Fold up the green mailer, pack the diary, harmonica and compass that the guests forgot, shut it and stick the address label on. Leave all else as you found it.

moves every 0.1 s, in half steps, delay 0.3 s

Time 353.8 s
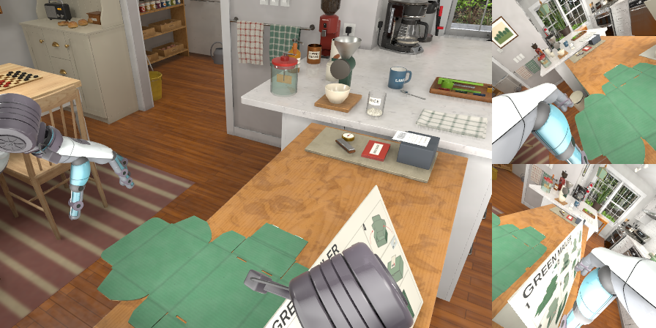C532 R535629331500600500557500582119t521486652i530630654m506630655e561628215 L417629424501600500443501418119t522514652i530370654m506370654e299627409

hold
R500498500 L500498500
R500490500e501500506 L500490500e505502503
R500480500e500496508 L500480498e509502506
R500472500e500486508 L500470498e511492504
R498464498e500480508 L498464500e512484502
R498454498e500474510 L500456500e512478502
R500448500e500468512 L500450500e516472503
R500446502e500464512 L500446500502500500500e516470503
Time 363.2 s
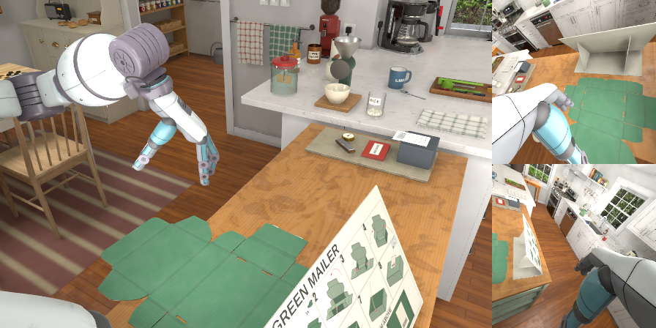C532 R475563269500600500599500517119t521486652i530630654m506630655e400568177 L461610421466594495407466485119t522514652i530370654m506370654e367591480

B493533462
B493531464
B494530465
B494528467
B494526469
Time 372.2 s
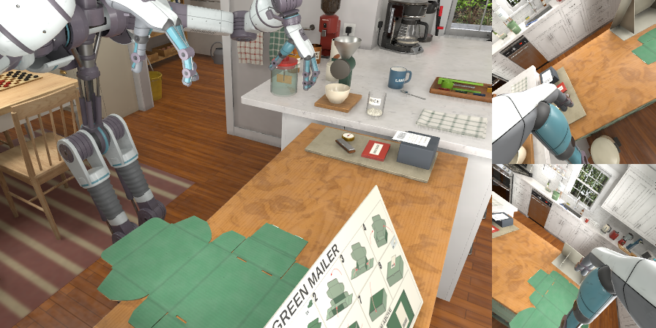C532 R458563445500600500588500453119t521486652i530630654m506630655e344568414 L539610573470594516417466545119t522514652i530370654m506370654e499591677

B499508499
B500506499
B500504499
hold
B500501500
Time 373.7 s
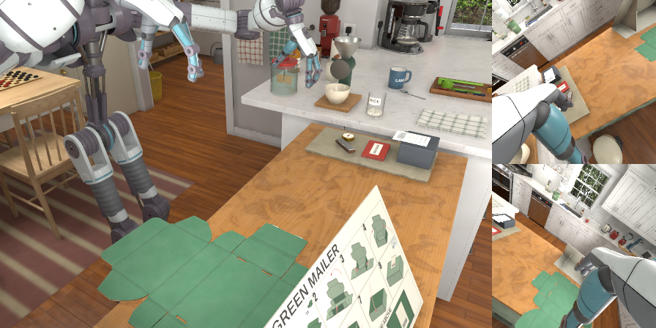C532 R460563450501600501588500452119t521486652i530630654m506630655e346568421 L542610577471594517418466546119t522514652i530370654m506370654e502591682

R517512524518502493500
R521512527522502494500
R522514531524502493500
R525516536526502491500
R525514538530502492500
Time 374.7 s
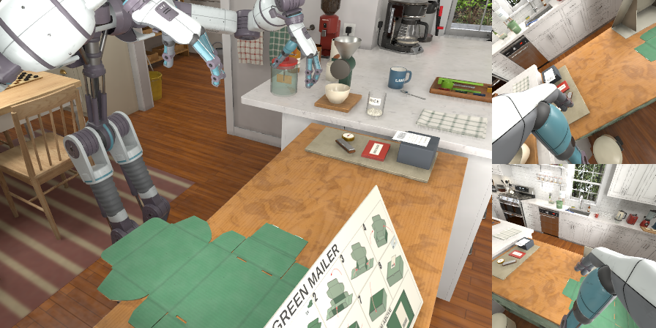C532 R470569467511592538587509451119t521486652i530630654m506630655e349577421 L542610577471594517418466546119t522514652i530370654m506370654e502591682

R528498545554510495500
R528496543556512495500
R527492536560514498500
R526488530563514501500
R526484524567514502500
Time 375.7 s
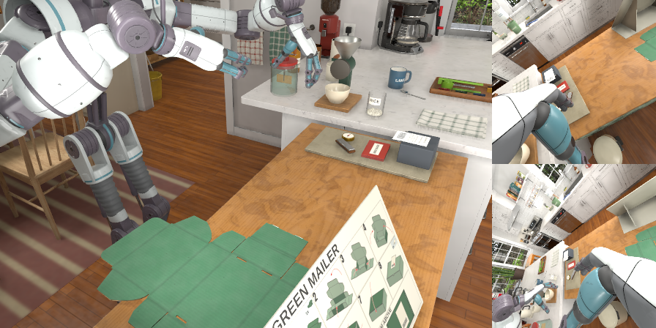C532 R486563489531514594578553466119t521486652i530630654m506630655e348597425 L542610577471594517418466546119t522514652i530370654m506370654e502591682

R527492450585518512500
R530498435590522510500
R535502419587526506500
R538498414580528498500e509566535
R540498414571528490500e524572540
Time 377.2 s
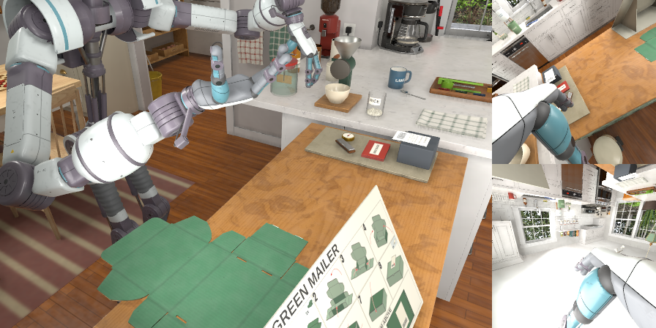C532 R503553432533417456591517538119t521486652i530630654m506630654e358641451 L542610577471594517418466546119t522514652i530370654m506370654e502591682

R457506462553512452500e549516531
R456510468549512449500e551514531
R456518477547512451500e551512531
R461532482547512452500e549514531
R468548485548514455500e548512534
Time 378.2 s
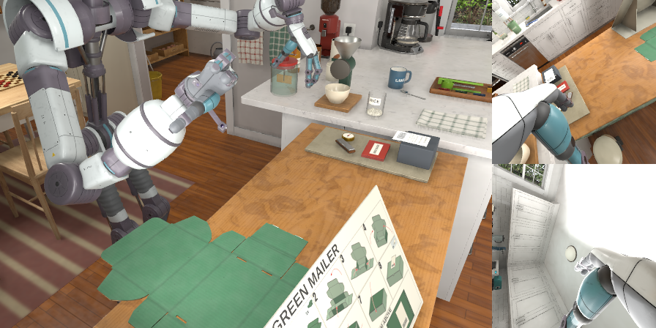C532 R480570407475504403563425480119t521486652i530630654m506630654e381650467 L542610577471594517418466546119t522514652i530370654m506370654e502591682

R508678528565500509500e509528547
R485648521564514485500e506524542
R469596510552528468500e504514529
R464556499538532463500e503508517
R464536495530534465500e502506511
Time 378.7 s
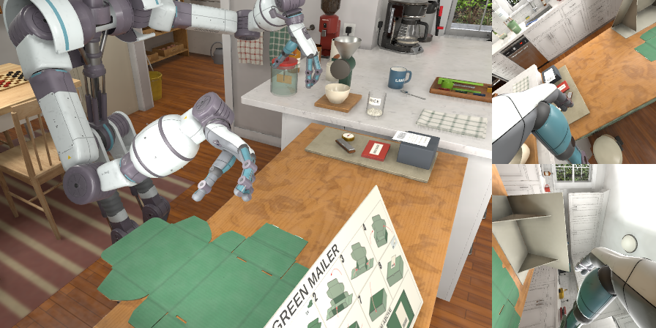C532 R487618411469549418573457447119t521486652i530630654m506630654e385659480 L542611577470594517418466546119t522514652i530370654m506370654e502591682

R469528494523534468500e502504509
R471522494520532472500e502502509
R473522494518532473500e501504506
R474520497515530477500e501504506
R474518497515528479500e501504506
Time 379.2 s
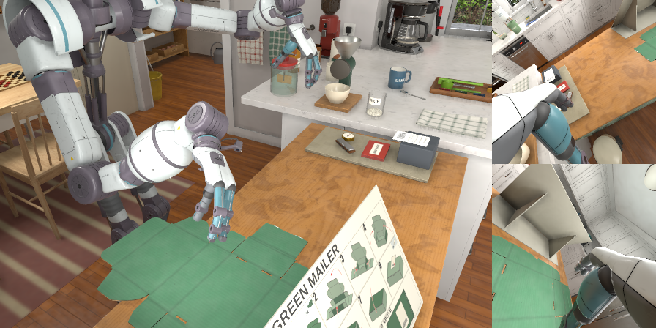C532 R478642414475586456540468414119t521486652i530630654m506630654e385662485 L542610577471594517418466546119t522514652i530370654m506370654e502591682

R476514497512526480500e501502504
R478516497511526484500e499502504
R482514498509524486500e501500504
R484508499509520488500e502500502
R485510501508518489500e500502502
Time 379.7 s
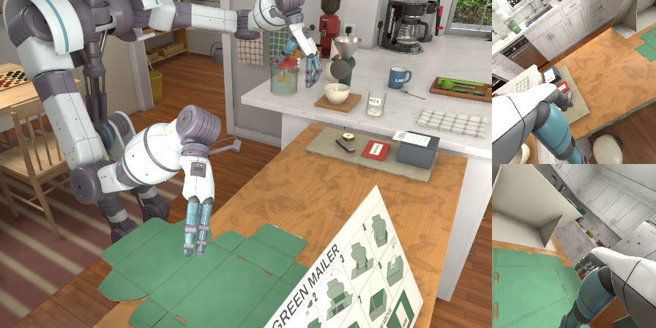C532 R472647413486596474510476404119t521486652i530630654m506630654e385663487 L542610577471594517418466546119t522514652i530370654m506370654e502591682

R488510500506516491500e500502502
R490506500504512493500e500500502
R492504500503510495500e500500502
R494504499503508496500
R496502499502504498500
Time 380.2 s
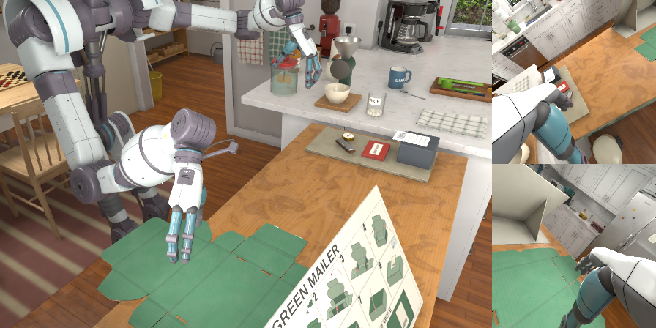C532 R468651414495599486486485402119t521486652i530630654m506630654e385663488 L542610577470594517418466546119t522514652i530370654m506370654e502591682

hold
hold
hold
Rt500499500i500502499
Rt500491496i500511495m500506497
Rt498482491i500520488m500516491
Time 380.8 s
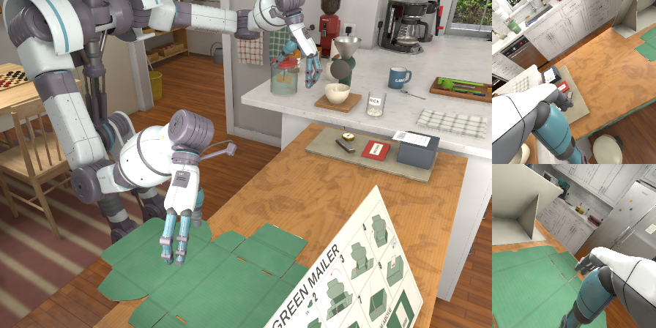C532 R466652414497599488481488403119t521486652i530630654m506630654e385664489 L542610577470594517418466546119t522514652i530370654m506370654e502591682

Rt500476484i500524482m500525482
Rt502478483i500520483m500523481
Rt498487487i500510489m500513487
Rt500494493i500505494m500506494
Rt500498497
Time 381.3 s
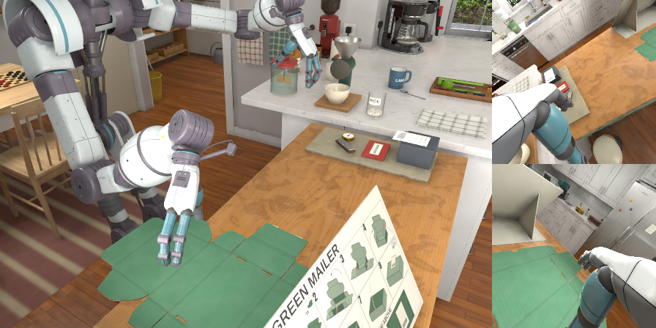C532 R466652414497599488481488403119t521465640i530652639m506651641e385664489 L542610577471594517418466546119t522514652i530370654m506370654e502591682

Ri500501499
R500524500502508498500
R498564498507520497500
R499594496511528496500
R499600496513530497500e514510530
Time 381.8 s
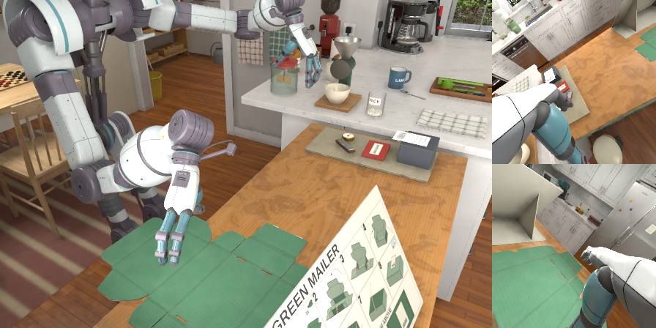C532 R466653413498599488480488403119t521455630i530660630m506660632e385664489 L542610577471594517418466546119t522514652i530370654m506370654e502591682

R499590496509526496500e507508524
R496578497505516497500
R498562500502506498500
R498546502
R500528500
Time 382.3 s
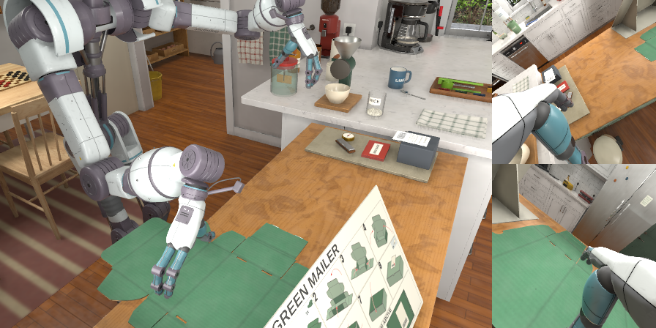C532 R466677413500600499457499410119t522455630i530660630m506660632e388666497 L542610577470594517418466546119t522514652i530370654m506370654e502591682

R500514500t500501500
hold
R500514500t500501501
hold
R504514509
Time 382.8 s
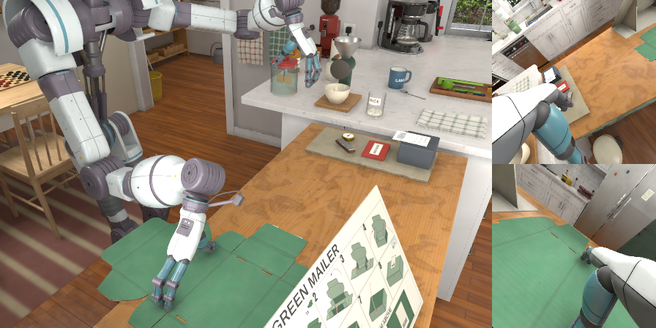C532 R466684413500600499455499410119t521455629i530660630m506661631e387667499 L542610578471594517418466546119t522514652i530370654m506370654e502591682

R512514523m500499502
R524512544t500501501
R532512562m500495503
R538512571
R540512574500498502500m500493504e511506535
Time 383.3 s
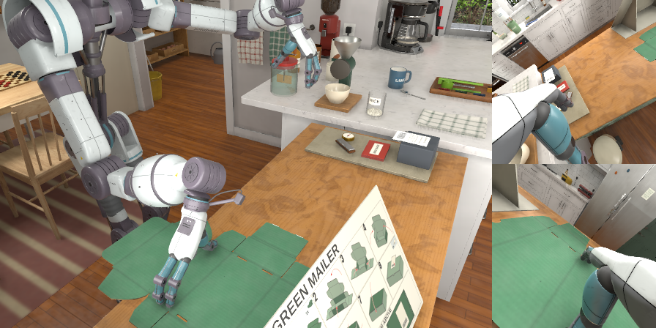C532 R467684415500600500455500411119t521455630i530660630m506664629e388668500 L542610577471594517418466546119t522514652i530370654m506370654e502591682

R536512573500498502500m500493504
R536512571500498502500t501502501m500493504
R536514571500496502500
R538514573500496502500m500493504
R538514573500496502500m500493504e507504524
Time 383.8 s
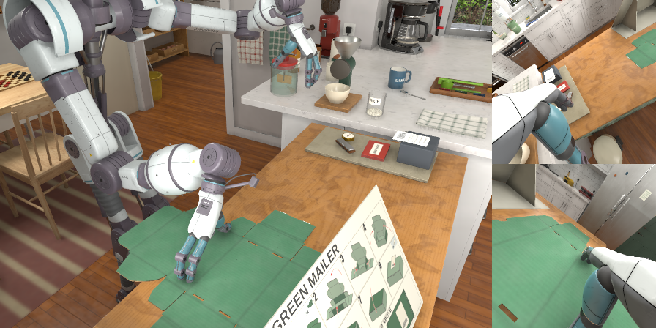C532 R476684433500600499456499410119t521455629i530660630m506663630e392669509 L542610578471594517418466546119t522514652i530370654m506370654e502591682

R538514573500496502500t502501501m500493504e502502511
R537514569500496500500e503500507
R538514571500494500500e503500507
R539516576500492502500t502501501m500493504e504500503
R541516580500490502500e508500510
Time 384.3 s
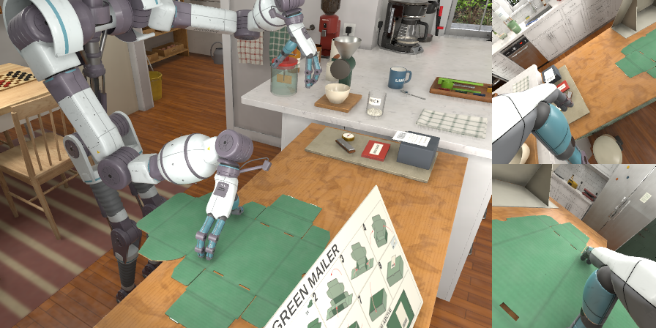C532 R486683452500600499459499409119t521456630i530660630m506661631e395669516 L542610578470594517418466546119t522514652i530370654m506370654e502591682

R541516580502486502500t502501501e509500518
R541516578502484500500e507500518
R538516571500482500500e501500506
R532516564500478500500m501495504e498502500
R525516548502478500500e495504503
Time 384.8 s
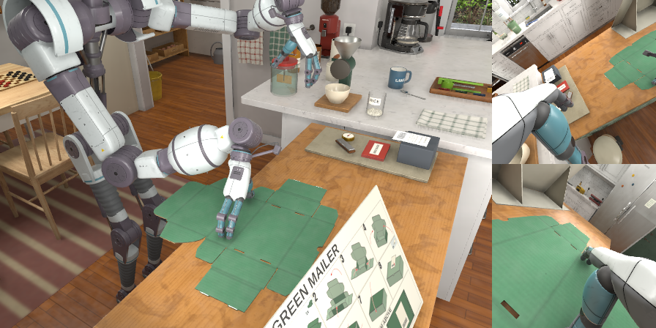C532 R496683472500600499468499405119t522455630i530660630m505660631e398668518 L542610578471594517418466546119t522514652i530370654m506370654e502591682

R517516534502482500500e493504505
R512516523502486500500t500501501
Rt499501501m502495503
hold
hold
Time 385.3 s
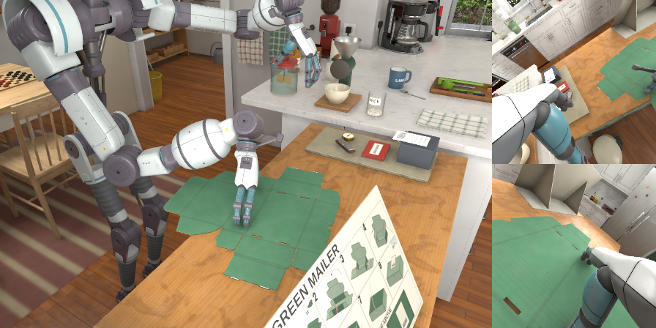C532 R503683484500600499483499401119t523456630i530660630m504660632e398668519 L541610578471594517418466546119t522514652i530370654m506370654e502591682

R510516522500488500500t498501501m503494503
R519516539500476500500
R521516545502468502500m503494503
R518516542502464502500
R515516534502464500500
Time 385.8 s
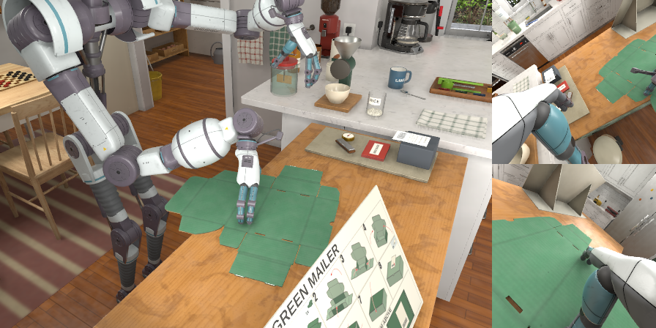C532 R504683487501600499489499401119t522455630i530660630m505660631e398668519 L542610577471594517418466546119t522514652i530370654m506370654e502591682

R512516523502464500500m502496503
R510516512502462500500
R509516504502462500500e468506465
R511516496502462500500e470504457
R513516488502460500500t497503502
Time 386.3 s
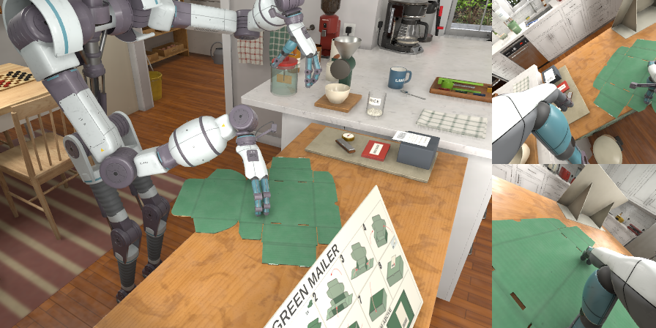C532 R509683496500600498520498402119t523455630i530660630m506660631e395669518 L542610578471594517418466546119t522514652i530370654m506370654e502591682

R511516484502460500500t496503502
R510516482502460498500e468492438
R506516479502460498500t496503502m502496503e466484417
R503516474502462500500e467484424
R501516474504462501500m502497503
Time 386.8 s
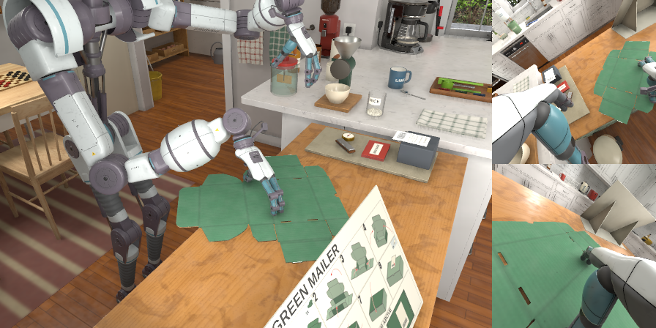C532 R512683494500600498547498412119t523455629i530660630m506660631e390669508 L542610578471594517418466546119t522514652i530370654m506370654e502591682

R501516478504460501500t497504502
R500516480502460500500m501497503
R498516479502462502500
R496516481504466503500m501496503
R497516485504470501500t498503502
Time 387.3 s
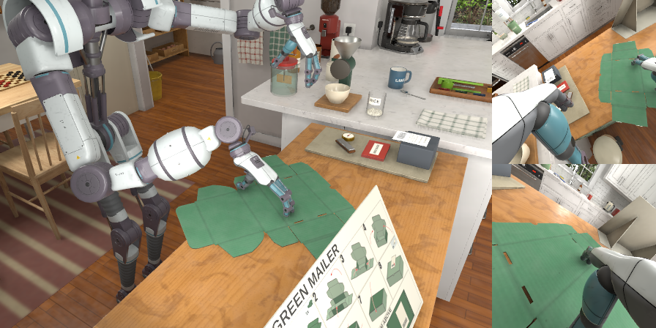C532 R513683489501600498573498432119t521455629i530660630m506661631e383665491 L542610578471594517418466546119t522514652i530370654m506370654e502591682

R498516491502480500500m502495503
hold
Rt498503502m502495503
Rm502495503
R498516500502494502500
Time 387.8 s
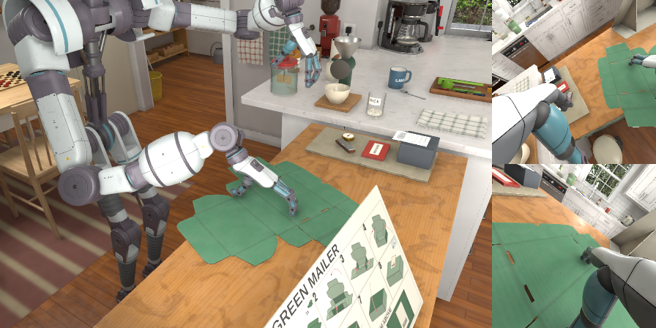C532 R513683485502600499588498453119t521455630i530660630m506661632e379662482 L542610578471594517418466546119t522514652i530370654m506370654e502591682

R503516505502486502500m502494502
R510516510502476502500
R513516515502466502500
R513516515502460502500m503496503
R509516514502460502500
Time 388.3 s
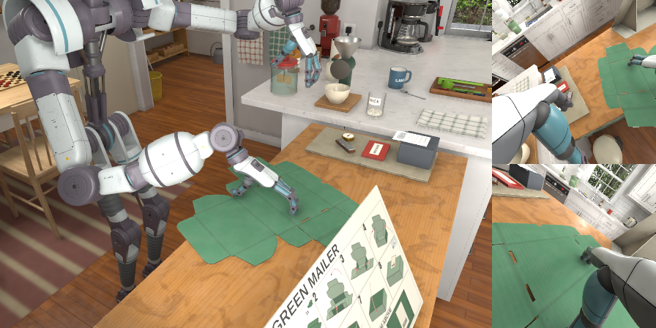C532 R513683486502600499590498457119t522455630i530660630m505660631e378662482 L542610578471594517418466546119t522514652i530370654m506370654e502591682

R502516511504460503500m503497503
R496516507504458503500t497504503
R493516507502458502500
R491516504502460502500
R487516503504458503500
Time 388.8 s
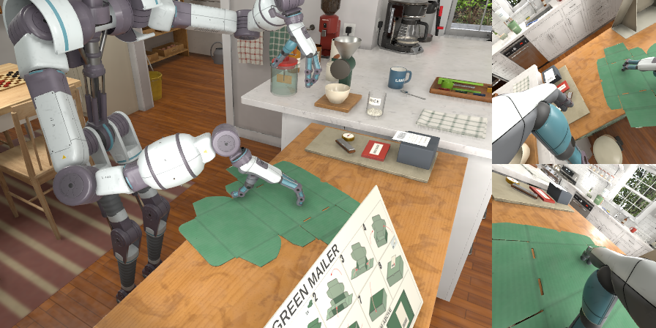C532 R516683490502600499599498487119t522455630i530660630m506660631e379658476 L542610578471594517418466546119t522514652i530370654m506370654e502591682

R483516503502458502500
R479516502502458502500t496503502
R475516501502458502500
R473516501502458502500m502495504
R473516501502460502500
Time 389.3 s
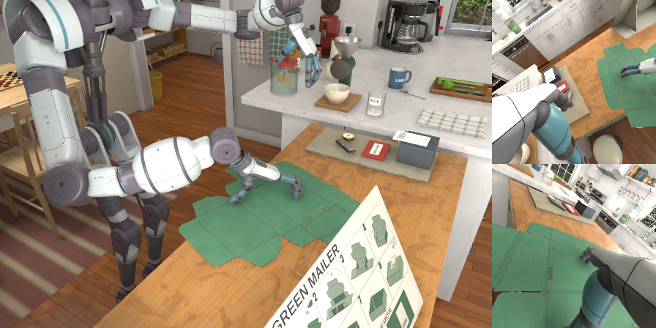C532 R513683491502600499598498521119t522456630i530660630m506661631e377653468 L542610578471594517418466546119t522514652i530370654m506370654e502591682

R472516498502460502500t496502501
R472516498501458504500
R474518497501460504500t497501501
R476518497501464504500m502495503
R478516497501468504500t498500500
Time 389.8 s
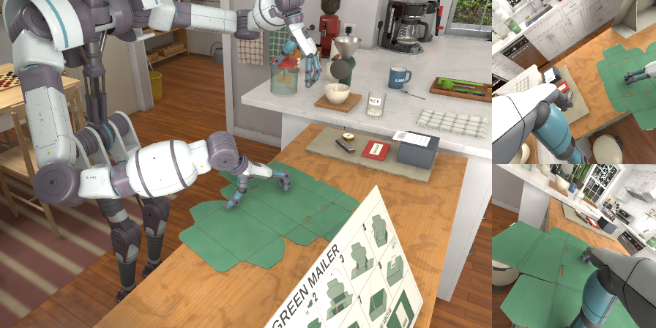C532 R507683492502600500585498553119t521457631i530660630m506661632e375648462 L542610578471594517418466546119t522514652i530370654m506370654e502591682

R484516497501478504500m502494503
hold
hold
Rt499500501
R500516498
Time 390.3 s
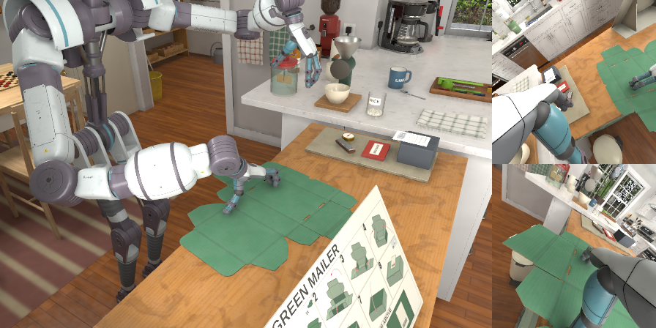C532 R503683491502600501571498571119t520456630i530660630m506661632e375645458 L542610578471594517418466546119t522514652i530370654m506370654e502591682

R518516500
R539516500t498501501
R553518503m499497502
R556518504t497502501
R556518504m497498502
R553512503
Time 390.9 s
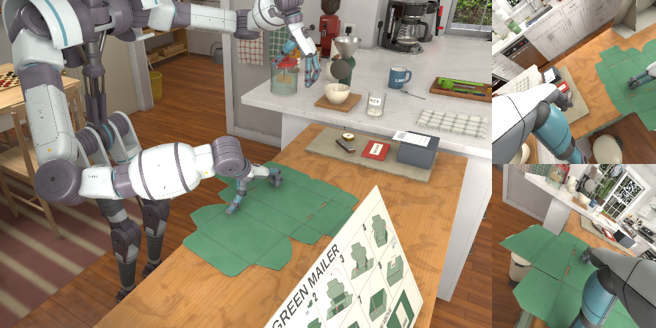C532 R507683491502600502570497571119t522455630i530660630m509659632e380645460 L541610577471594517418466546119t522514652i530370654m506370654e502591682

R532486503m496498503
R512456500
R504432499t500501500m498501500
R500432500t502499500m500503498
R497462504m501503498
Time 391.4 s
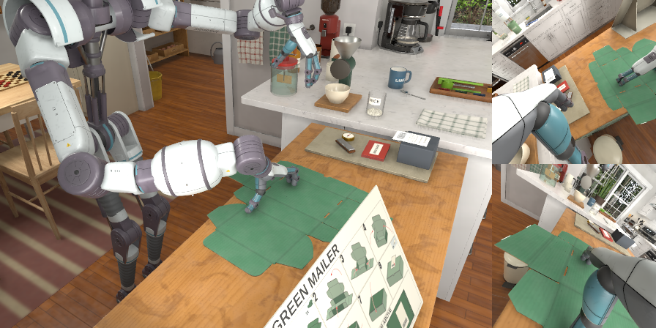C532 R519683492501600502569498572119t520455629i530660630m507659632e392642463 L542610578471594517418466546119t522514652i530370654m506370654e502591682

R498492502
hold
hold
hold
hold
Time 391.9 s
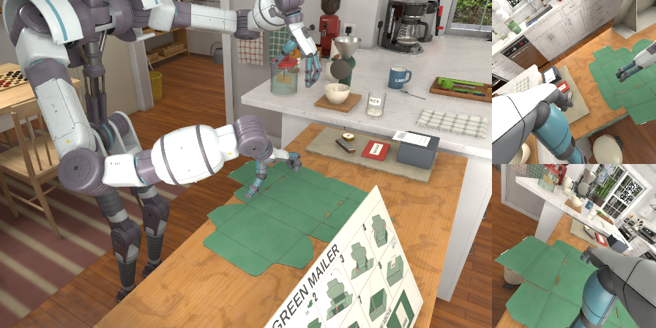C532 R520670492501600500569499572119t521456630i530660630m505660632e394638461 L542610578471594517418466546119t522514652i530370654m506370654e502591682

hold
R500504502
hold
hold
hold
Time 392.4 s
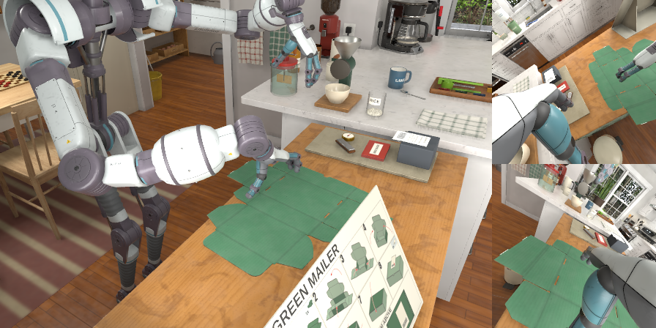C532 R520670492501600501569499572119t521455630i530660630m506660632e395638461 L542610578471594517418466546119t522514652i530370654m506370654e502591682

hold
Lm500501500
Li498500500m500518500
Li495500500m500549485
Li493500499m502566457
Li494500499m503551443
Lm503523458
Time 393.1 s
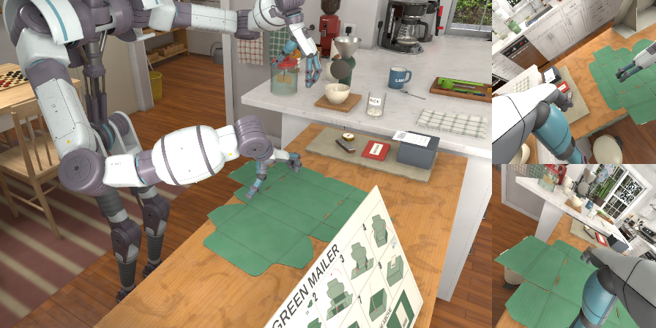C532 R520670492501600501569499572119t521455630i530660630m506660632e395638461 L542610577471594517418466546119t522514652i530370654m506371655e502591682

Lm501506481
Lm500501494
hold
Lm500500499
Rt500501500i499499501m500499500
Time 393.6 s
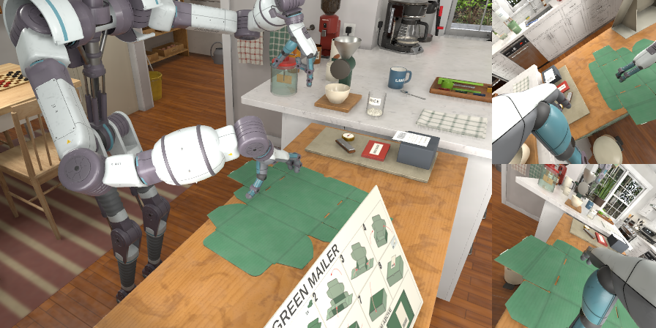C532 R520670492501600501569499572119t521455630i530660630m506660632e395638461 L542610577471594517418466546086t522514652i522371653m509445596e502591682

Rt500505506i497493508m500483507
Rt501514513i494485515m500436505
Rt500523518i494480517m502407478
Rt500524514i495479513m502424460
Rt503516508i497482508m504461459
Rt500509503i499490504
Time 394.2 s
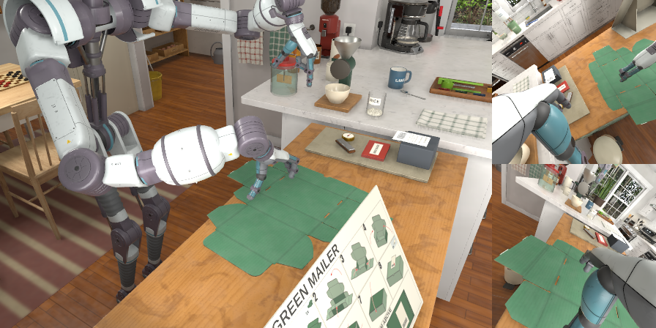C532 R520670492500600501569499572119t522465640i525650642m505614640e395638461 L542610577471594517418466546085t522514652i522371653m509445593e502591682

hold
Rm500499497
hold
hold
hold
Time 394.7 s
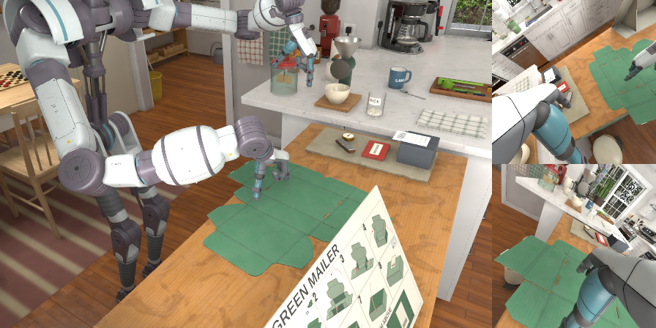C532 R520670492500600501569499572084t522487652i522628653m509555594e395638461 L542610577471594517418466546085t522514652i522371653m509445593e502591682

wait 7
R487498485500510498500t500510502i500496501e472502486 L519516465495502493500t500497501i500510502
R471496472501520494500t500513502i500493502e448508477 L539534432490506488500t500493501i500514502
R465498462501524494500t500515501i500491501 L546542418489508485500t500490501i500515501
R467496463501526494500t500512500i499493499 L546540416487506483500t500490500i500512500
R468494465502526492500t500509500i500494499 L548538418487506483500t500490500i500505500
R468496467501524494500t500504500 L547540422487506483500t500490500i500505500
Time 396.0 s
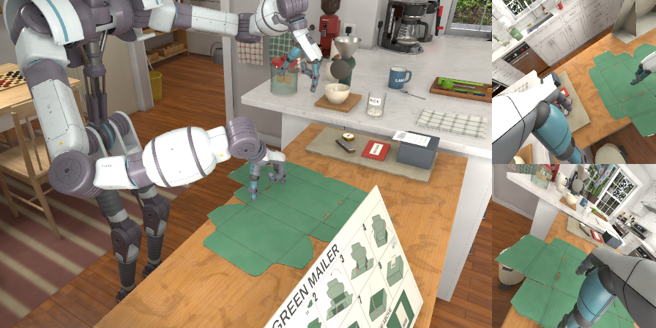C532 R517670490502600501574498567073t521495653i522622655m508555593e389639458 L546614571475596514417471548077t522511653i522380654m509445593e503593678

R468496467501524494500t500503500i500496499 L547542420487506483500t500494500
R468496467501524494500i500498499 L548542418485506483500t500495500e503526454
R467498464501524494500i500497500 L546542418485506483500i500503500
R468494467501526494500t500503500 L545540420488506481500t500494500i500506500m500500498
R468496467501526494500t500508500i500493500m500500498 L545542420488506481500t500498500i500499500m500501500
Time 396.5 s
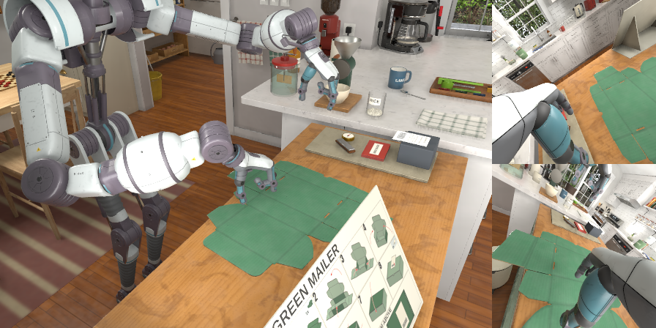C532 R508668479509600501589492545053t521508653i522610655m508555593e373642454 L561626546490599503418490556055t522495653i522393654m509445593e506601664

R470496467501524494500t500501500i499500500m500499500 L547542420485506483500m500500501
R468496467501524494500t500497500i500501500m500500501 L547542420485508483500m500500501
R468496467501524494500i500502500 L547544420487506483500e495524444
R468498467501524494500 L547542420487506483500e496520440
R468496467501524494500 L548540418486506481500e493522437
